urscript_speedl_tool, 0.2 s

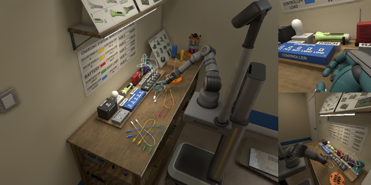R 142 944 1279, -33 60 -73, -91 0 41, 5, tips 14 27 91, 15 52 92, 5 37 61. Base. Camera 1002, 0 60 80, 100 0 0

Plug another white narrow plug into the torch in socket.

speedl(in_tool([0.016, -0.033, 0.037, 0.27, -0.02, -0.16]), a=5)
rq_move(215)
set_thumb([0.000, 0.000, 0.000])
set_index([0.000, 0.000, 0.000])
set_middle([0.000, 0.000, 0.000])
set_base([0.000, 0.000, 0.00])
